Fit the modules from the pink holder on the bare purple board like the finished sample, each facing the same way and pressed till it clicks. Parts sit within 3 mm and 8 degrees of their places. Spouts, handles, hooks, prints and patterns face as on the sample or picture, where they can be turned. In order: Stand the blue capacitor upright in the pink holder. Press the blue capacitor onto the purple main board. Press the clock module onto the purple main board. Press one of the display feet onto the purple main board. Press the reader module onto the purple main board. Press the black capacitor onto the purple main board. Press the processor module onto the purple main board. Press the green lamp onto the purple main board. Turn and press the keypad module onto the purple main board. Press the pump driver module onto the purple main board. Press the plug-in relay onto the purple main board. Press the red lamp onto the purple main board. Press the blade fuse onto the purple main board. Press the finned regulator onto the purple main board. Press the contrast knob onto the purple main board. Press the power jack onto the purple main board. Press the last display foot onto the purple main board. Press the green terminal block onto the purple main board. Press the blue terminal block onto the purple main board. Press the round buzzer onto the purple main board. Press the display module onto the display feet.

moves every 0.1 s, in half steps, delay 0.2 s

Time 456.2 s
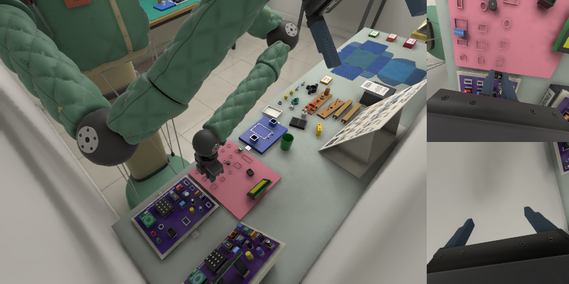C550 R551537322527557423467581548110e442582331 L487695364500600501565500424016e557605462

L488524438
L491530464
L496526484500498500500
L498516496
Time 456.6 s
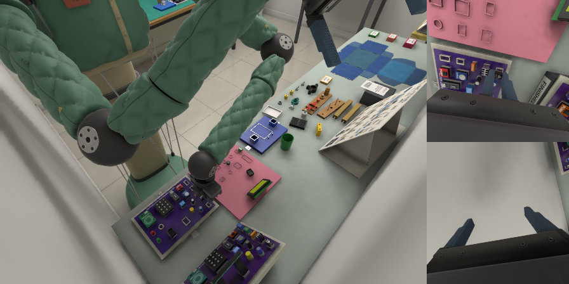C550 R551537322527557423467581548110e442581331 L485700350500600500569500427016e551608451

hold
hold
hold
L496500500
L496504500
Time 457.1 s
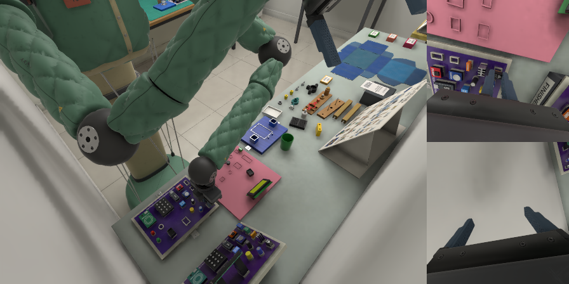C550 R551537322527557423467581548110e442581331 L485702349500600500569500428016e550609450

L496510500
L498514500
L498518502
L496522504
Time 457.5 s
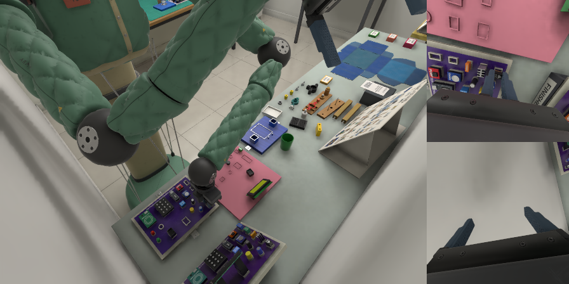C550 R551537322527557423467581548110e442581331 L485705349500600501569500428016e549610450

L496530506
L498536506500500500500
L498530506
L498526506
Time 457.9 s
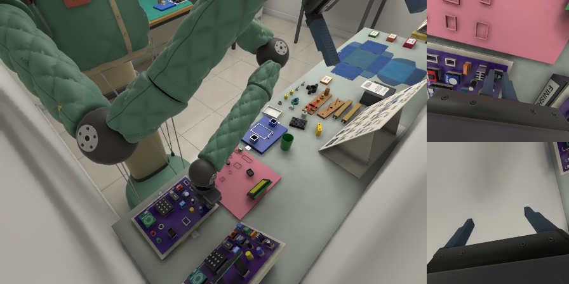C550 R551537322527557422467581548110e442581331 L485706349500600500569500428016e548611450

L498516504
L498506502
L496500500
L496494500
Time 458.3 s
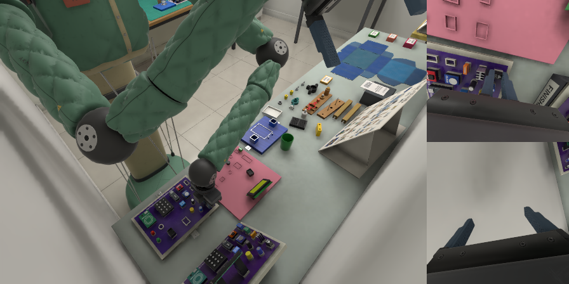C550 R551537322527557423467581548110e442582331 L485706349500600500569500428016e548611451

hold
hold
hold
hold
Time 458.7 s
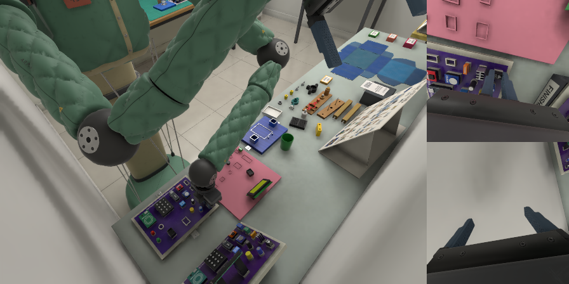C550 R551537322527557423467581548110e442581331 L485706349500600500569500428016e548611451

L496494500500500500510
L496496500
hold
hold
hold
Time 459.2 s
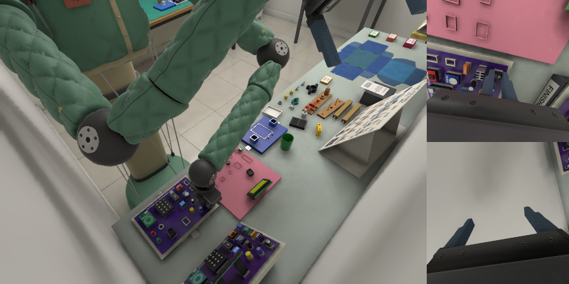C550 R551537322527557423467581548110e442581331 L485706349500600500569500428025e548611451

hold
hold
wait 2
L498480502
L502458504
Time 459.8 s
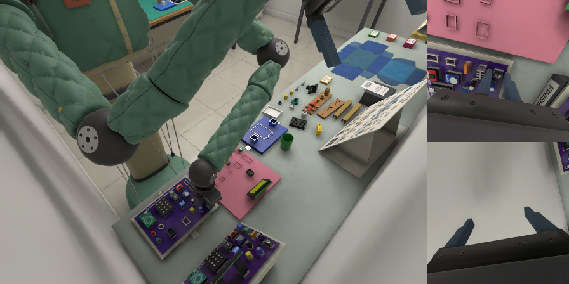C550 R551537322527557423467581548110e442581331 L485706349500600500569500428026e548611451

L516438514500496498500e526470511
L535434531500486500506e535466531
L555450547500458500500
L569474558500432500500
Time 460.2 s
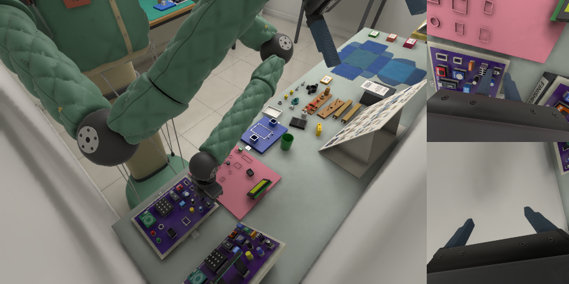C550 R551537322527557423467581548110e442581331 L489695352500600500572500431026e554606455

L576492566500414500500
L578498564500406500500
L574500562500406500500e510506584
L576500562500406500500e510500584
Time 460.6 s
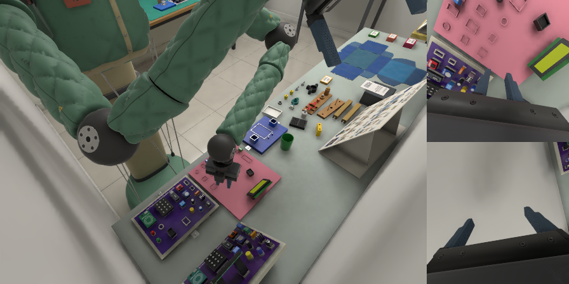C550 R551537322527557422467581548110e442581331 L505692365500600500598500481032e559607475

L574500560500414500500
L574506560500424500500
L563522552500452498500
L549538541500478498500
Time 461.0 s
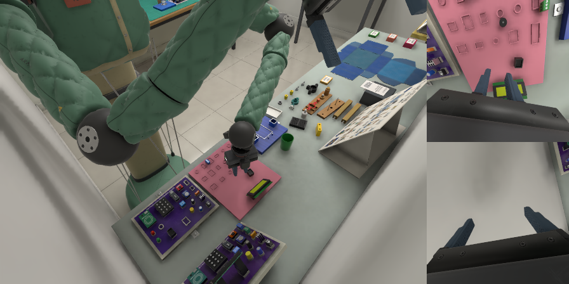C550 R551537322527557423467581548110e442582330 L521693378500600500590500543032e560606494

L527542525
L510534510
L498518502
L496504500
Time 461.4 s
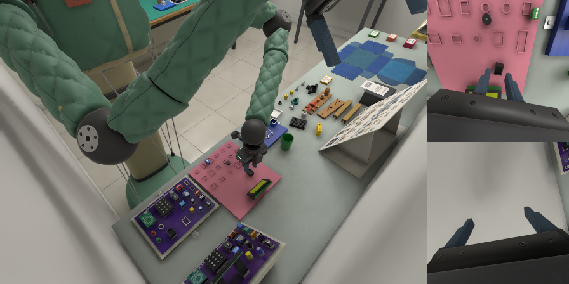C550 R551537322527557422467581548110e442582330 L529701384500600500585500552032e560607500

hold
hold
L498506500
L498514500
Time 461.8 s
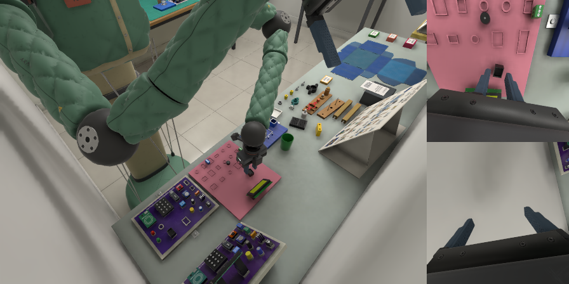C550 R551537322527557423467581548110e442582330 L528702384500600500586500552032e559607500

L498522500
L498522500500498500500e496508484
L496516500
L498508500500500500500
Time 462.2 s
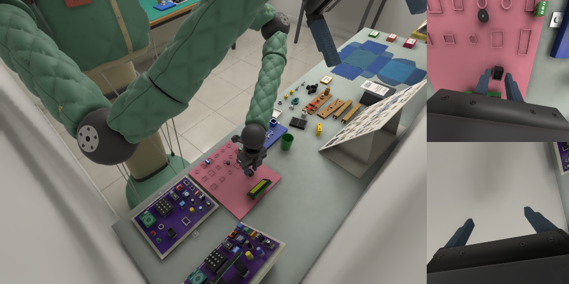C550 R551537322527557423467581548110e442582330 L528707384500600500585500552032e559609499

hold
hold
L498496500500500500468
hold
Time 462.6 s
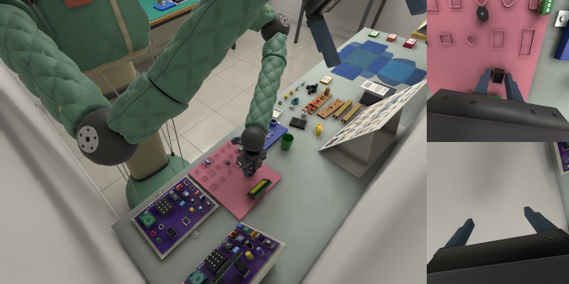C550 R551537322527557423467581548110e442582330 L528708384500600500585500552032e558609499

hold
hold
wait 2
L494478500
L488458494
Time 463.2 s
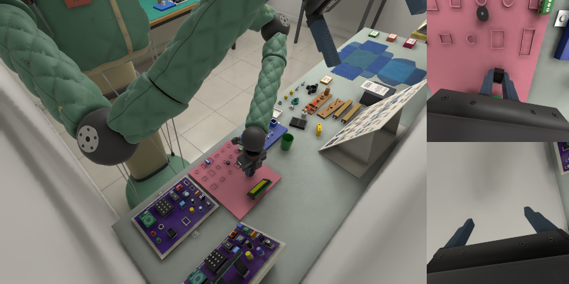C550 R551537322527557423467581548110e442582330 L529708384500600500585500552019e558609498

L465444475500498500500
L437444452500496500500
L408462432502492500500e478530417
L390482419502490500500e465542397
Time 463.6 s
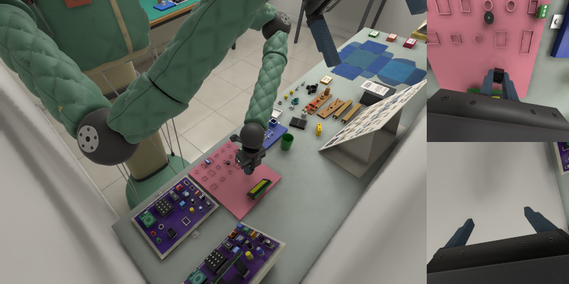C550 R551537322527557422467581548110e442582330 L524700380500600499585500553019e558609494

L384494411500488500500e453550389
L384496411500488500500e445550391
L386498413498488498500e437546392
L382496413498488498500e431542392
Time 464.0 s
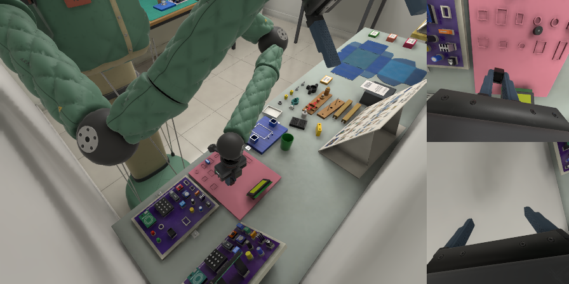C550 R551537322527557423467581548110e442582330 L502697363500600501580500559019e550619473

L388498417500488500500e429538396
L394500421500488500500e428534402
L412506432498492500500e436526418
L427514446498494500500e442520433
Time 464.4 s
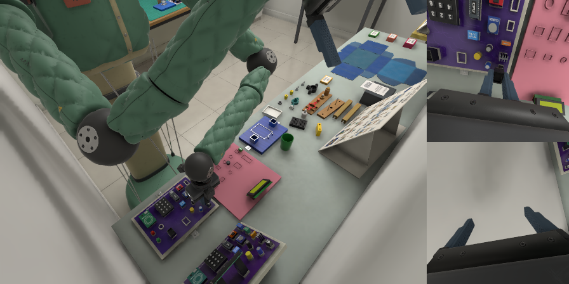C550 R551537322527557423467581548110e442581331 L478697344500600501575499566019e535627452

L455522467
L474524485
L490514494
hold
